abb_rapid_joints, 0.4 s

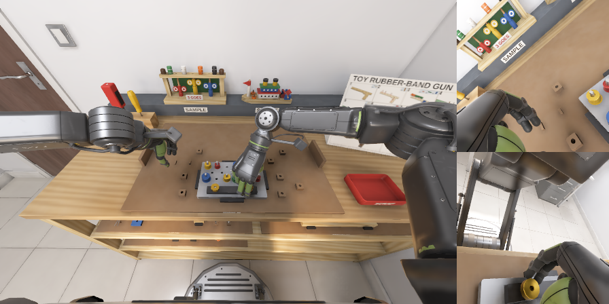R joints 99 30 -107 97 133 -74 -91, 371 -68 52, 1 -1 -100, -83 55 -2, 32, tips 15 24 124, 24 70 125, 7 70 125, -10 40 66, -21 39 59. L joints 122 57 -117 131 -114 68 -103, 431 193 127, 0 1 -100, -100 6 0, 34, tips 16 -22 124, 24 -71 125, 6 -71 125, -10 -40 66, -21 -39 59. Torso joints 363. Base. Head 0 46. Camera 103 1 492, 69 0 -72, 0 -100 0
T_ROB_R: MoveAbsJ [98.5,30.0,-107.3,96.6,133.2,-74.0,-91.5], vmax, fine, tool0;
T_ROB_R: g_MoveTo 31.8;
T_ROB_R: Set_thumb [14.9,23.5,124.0];
T_ROB_R: Set_index [24.0,70.2,125.2];
T_ROB_R: Set_middle [6.5,70.5,124.6];
T_ROB_R: Set_ring [-10.1,40.2,65.7];
T_ROB_R: Set_little [-21.2,39.2,59.3];
T_ROB_L: MoveAbsJ [122.2,56.6,-117.2,131.4,-113.5,67.6,-103.1], vmax, fine, tool0;
T_ROB_L: g_MoveTo 34.0;
T_ROB_L: Set_thumb [15.6,-22.3,124.2];
T_ROB_L: Set_index [23.6,-71.4,125.0];
T_ROB_L: Set_middle [6.2,-71.2,124.8];
T_ROB_L: Set_ring [-9.7,-40.4,65.7];
T_ROB_L: Set_little [-21.0,-39.0,59.3];
Set_torso [362.7];
Set_base [0.0,0.0,0.0];
Set_head [0.1,46.0];

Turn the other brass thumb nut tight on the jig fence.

T_ROB_R: MoveAbsJ [97.5,15.4,-106.2,88.4,126.7,-98.8,-127.1], vmax, fine, tool0;
T_ROB_R: g_MoveTo 31.4;
T_ROB_R: Set_thumb [15.1,23.4,124.0];
T_ROB_R: Set_index [24.0,69.2,125.1];
T_ROB_R: Set_middle [6.5,70.5,124.5];
T_ROB_R: Set_ring [-10.2,40.1,65.7];
T_ROB_R: Set_little [-21.5,39.3,58.4];
T_ROB_L: MoveAbsJ [122.2,56.7,-117.2,131.5,-113.5,67.6,-103.1], vmax, fine, tool0;
T_ROB_L: g_MoveTo 33.8;
T_ROB_L: Set_thumb [15.4,-22.5,124.2];
T_ROB_L: Set_index [23.6,-71.7,125.0];
T_ROB_L: Set_middle [6.1,-71.5,124.9];
T_ROB_L: Set_little [-21.6,-39.1,58.9];
Set_base [0.0,0.1,0.0];
